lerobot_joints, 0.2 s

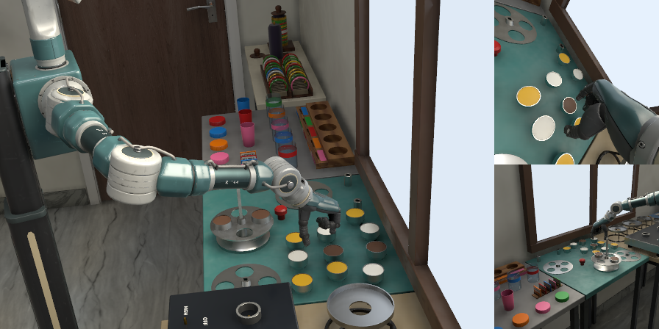R joints 74 79 -91 86 90 -36 -7, 550 -451 885, 0 -5 -100, 97 22 -1, 40, tips 15 9 125, 15 84 126, 6 44 74, -10 40 66, -22 39 59. Torso joints 703. Base. Camera 23 -1631 1745, 26 85 -46, 94 -34 -9
{"j1.pos": 74.1, "j2.pos": 78.6, "j3.pos": -91.4, "j4.pos": 85.7, "j5.pos": 89.6, "j6.pos": -36.1, "j7.pos": -7.3, "grip.pos": 42, "thumb_x.pos": 14.7, "thumb_y.pos": 9.0, "thumb_z.pos": 124.5, "index_x.pos": 14.8, "index_y.pos": 84.4, "index_z.pos": 125.5, "middle_x.pos": 6.4, "middle_y.pos": 43.8, "middle_z.pos": 73.8, "ring_x.pos": -9.9, "ring_y.pos": 40.0, "ring_z.pos": 65.7, "little_x.pos": -21.5, "little_y.pos": 39.4, "little_z.pos": 59.2, "t1.pos": 702.9, "forward.pos": 0.0, "left.pos": 0.0, "turn_left.pos": 0.0}

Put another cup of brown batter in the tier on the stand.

{"j1.pos": 73.9, "j2.pos": 73.9, "j3.pos": -91.6, "j4.pos": 81.4, "j5.pos": 81.3, "j6.pos": -35.7, "j7.pos": 9.4, "grip.pos": 42, "thumb_x.pos": 14.8, "thumb_y.pos": 8.7, "thumb_z.pos": 124.5, "index_x.pos": 14.9, "index_y.pos": 84.6, "index_z.pos": 125.5, "middle_x.pos": 6.4, "middle_y.pos": 43.8, "middle_z.pos": 73.9, "ring_x.pos": -9.9, "ring_y.pos": 40.0, "ring_z.pos": 65.6, "little_x.pos": -21.4, "little_y.pos": 39.4, "little_z.pos": 59.3, "t1.pos": 702.9, "forward.pos": 0.0, "left.pos": 0.0, "turn_left.pos": 0.0}
